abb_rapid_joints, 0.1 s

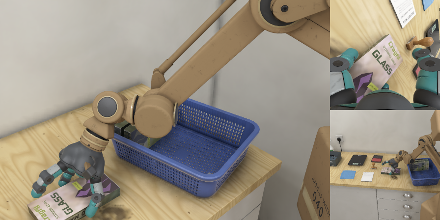R joints 7 63 140 34 67 1, 764 19 48, 45 46 -77, 88 -34 32, 120, tips 0 -70 120, 61 35 120, -61 35 120. Torso joints 208. Camera 518 582 625, 4 -85 -53, -100 -5 1
MoveAbsJ [7.2,62.6,139.9,33.7,66.8,0.8], vmax, fine, tool0;
g_MoveTo 119.5;
Set_thumb [0.0,-69.8,119.8];
Set_index [61.2,35.3,120.2];
Set_middle [-60.7,35.0,119.9];
Set_torso [208.1];

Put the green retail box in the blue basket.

MoveAbsJ [7.2,63.0,140.0,33.6,66.9,0.9], vmax, fine, tool0;
g_MoveTo 100.5;
Set_thumb [0.0,-58.9,119.8];
Set_index [52.1,30.3,120.1];
Set_middle [-50.7,29.1,119.9];
